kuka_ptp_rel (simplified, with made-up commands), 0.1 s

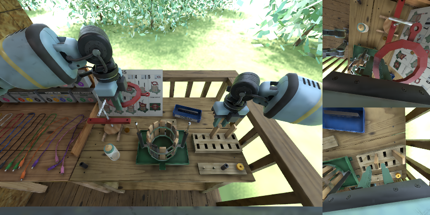R joints 110 52 -87 107 -97 87 55, 495 -261 155, 0 0 -100, 0 -100 0, 28. L joints 124 36 -85 103 -85 96 -23, 502 155 274, 0 -1 -100, 100 0 0, 17. Torso joints 365. Base. Head 0 48. Camera 208 0 589, 67 0 -75, 0 -100 0

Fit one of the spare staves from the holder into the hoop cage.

R: PTP_REL {A1 -0.52, A2 -0.04, A3 -0.22, A4 -0.10, A5 -0.49, A6 -0.50, A7 -0.25}
L: GRIP(0.4)
